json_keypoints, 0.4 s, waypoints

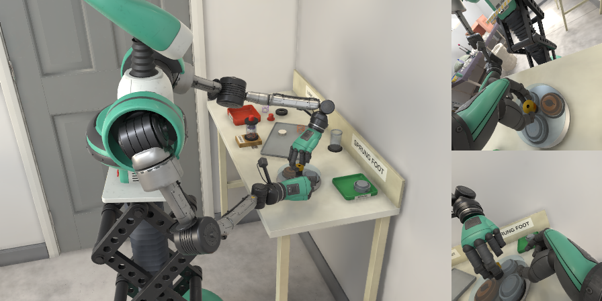R 500 113 69, 42 81 -41, 90 -34 26, 21, tips 15 22 124, 15 72 125, 6 43 74, -10 40 66, -21 39 60. L 498 205 70, 0 0 -100, 81 59 0, 25, tips 15 -28 123, 24 -67 125, 6 -68 125, -10 -40 63, -21 -39 57. Base. Camera 165 -1260 1020, 4 86 -51, 100 -7 -3
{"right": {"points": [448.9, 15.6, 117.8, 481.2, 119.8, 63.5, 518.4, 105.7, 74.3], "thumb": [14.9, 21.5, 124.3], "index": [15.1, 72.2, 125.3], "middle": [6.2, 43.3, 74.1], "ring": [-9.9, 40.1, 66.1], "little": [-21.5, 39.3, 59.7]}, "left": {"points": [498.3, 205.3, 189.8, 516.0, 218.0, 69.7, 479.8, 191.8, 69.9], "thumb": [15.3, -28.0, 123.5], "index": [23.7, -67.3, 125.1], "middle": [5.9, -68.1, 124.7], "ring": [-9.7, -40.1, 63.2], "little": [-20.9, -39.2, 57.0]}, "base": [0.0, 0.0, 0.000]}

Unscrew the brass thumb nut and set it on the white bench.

{"right": {"points": [448.6, 15.6, 118.0, 480.7, 119.8, 63.7, 518.4, 105.6, 74.7], "thumb": [15.0, 21.4, 124.3], "index": [14.8, 71.9, 125.5], "middle": [6.1, 43.3, 74.2], "ring": [-9.9, 40.1, 66.2], "little": [-21.1, 39.5, 59.6]}, "left": {"points": [499.1, 205.4, 190.7, 499.0, 219.2, 70.6, 498.2, 189.7, 70.8], "thumb": [17.0, -45.4, 118.4], "index": [22.7, -56.3, 122.1], "middle": [5.9, -58.1, 121.7], "ring": [-9.6, -40.3, 58.4], "little": [-20.8, -39.9, 53.4]}, "base": [0.0, 0.1, 0.000]}
